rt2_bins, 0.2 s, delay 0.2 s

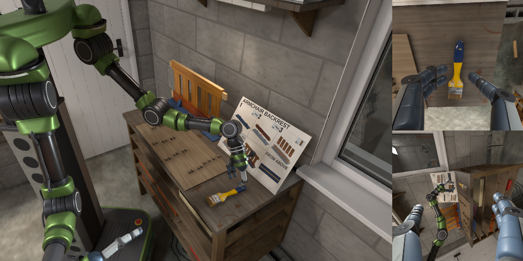R 402 -459 218, 65 67 -35, -29 -21 -93, 126, tips 0 -75 146, 12 74 147, -12 74 147. L 715 -32 83, 0 0 -100, 52 -85 0, 38, tips 0 29 145, 12 -27 147, -12 -27 147. Base. Camera 617 -818 901, -8 81 -59, 100 10 0

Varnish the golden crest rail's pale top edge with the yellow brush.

0 128 128 128 128 128 128 0 128 128 128 128 128 128 128 128 128 128 128 115 128 129 128 178 128 128 128 128 128 128 128 128 128 128 128 128
